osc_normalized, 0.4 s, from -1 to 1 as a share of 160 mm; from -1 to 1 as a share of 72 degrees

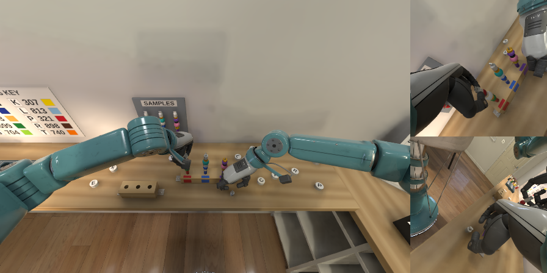R 400 -94 32, 1 0 -100, -17 99 0, 14, tips 17 26 106, 17 68 107, 6 43 74. L 457 66 123, 0 0 -100, -93 36 0, 2, tips 19 -34 106, 18 -57 107, 6 -45 63. Base. Head 0 45. Camera 135 0 548, 71 0 -71, 0 -100 0

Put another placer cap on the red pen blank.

[-0.031, 0.000, -0.150, 0.000, 0.000, 0.000, 0.77, 0.000, 0.016, -0.003, 0.001, -0.011, -0.002, 0.000, 0.000, 0.000, -0.001, -0.009, -0.009, -0.003, 0.003, -0.481, 1.00, 0.000, 0.000, 0.000, 0.000, 0.000, 0.000, 0.000, 0.000, 0.000, 0.000, 0.000, 0.000, 0.000, 0.000]
